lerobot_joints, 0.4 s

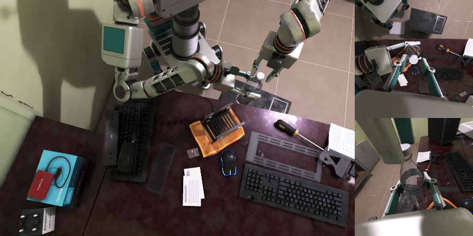R joints 51 31 -42 123 -149 72 -6, 586 -12 267, 53 73 -42, 81 -59 0, 57. L joints 113 -2 -79 57 -133 140 134, 580 -21 378, 0 0 -100, 82 58 0, 46. Torso joints 250. Camera 764 -463 1111, -25 14 -96, 49 87 0
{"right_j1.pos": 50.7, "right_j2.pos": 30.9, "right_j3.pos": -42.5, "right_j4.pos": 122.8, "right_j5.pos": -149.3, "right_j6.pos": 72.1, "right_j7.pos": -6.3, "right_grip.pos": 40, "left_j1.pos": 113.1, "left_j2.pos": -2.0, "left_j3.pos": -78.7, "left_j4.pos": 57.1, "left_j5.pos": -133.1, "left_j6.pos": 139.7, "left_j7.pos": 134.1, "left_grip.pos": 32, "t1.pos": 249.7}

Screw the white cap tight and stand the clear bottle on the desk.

{"right_j1.pos": 50.6, "right_j2.pos": 30.9, "right_j3.pos": -42.5, "right_j4.pos": 122.8, "right_j5.pos": -149.3, "right_j6.pos": 72.1, "right_j7.pos": -6.3, "right_grip.pos": 38, "left_j1.pos": 112.3, "left_j2.pos": -2.1, "left_j3.pos": -77.4, "left_j4.pos": 57.2, "left_j5.pos": -135.6, "left_j6.pos": 141.2, "left_j7.pos": 141.1, "left_grip.pos": 32, "t1.pos": 250.1}
